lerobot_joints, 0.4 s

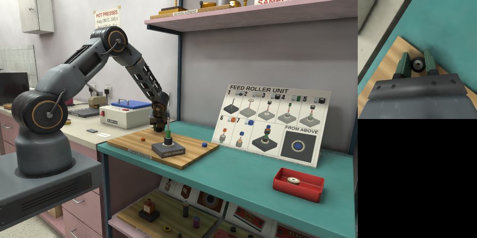R joints 2 42 98 68 30 73, 623 71 903, 43 46 -78, 73 -68 1, 31. Torso joints 508. Base. Camera -189 -694 1208, 77 60 -23, 62 -78 2
{"j1.pos": 1.8, "j2.pos": 41.9, "j3.pos": 97.6, "j4.pos": 68.4, "j5.pos": 30.3, "j6.pos": 72.7, "grip.pos": 33, "t1.pos": 508.0, "forward.pos": 0.0, "left.pos": 0.0, "turn_left.pos": 0.0}

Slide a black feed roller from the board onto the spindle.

{"j1.pos": 1.9, "j2.pos": 38.9, "j3.pos": 97.9, "j4.pos": 64.3, "j5.pos": 31.4, "j6.pos": 77.4, "grip.pos": 0, "t1.pos": 508.1, "forward.pos": 0.1, "left.pos": 0.0, "turn_left.pos": 0.0}
